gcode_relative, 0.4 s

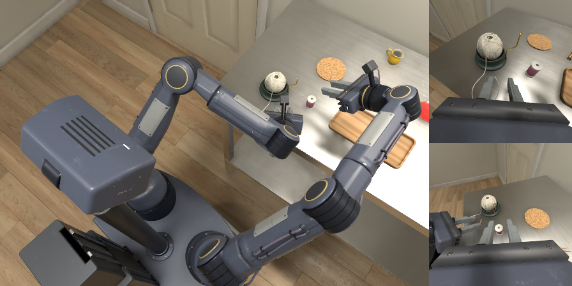R 623 -98 953, 8 81 -58, 100 -9 0, 27. L 526 -17 854, 66 44 -61, 56 -83 0, 31. Base. Camera 20 -288 1796, 27 34 -90, 70 -72 -6

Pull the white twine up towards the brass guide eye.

T1 G91 G1 X0.1 Y1.3 Z-1.1 A0.1 B0.1 C0.0 S27.0
T2 G91 G1 X0.0 Y0.8 Z-2.4 A0.1 B0.1 C0.2 S31.0
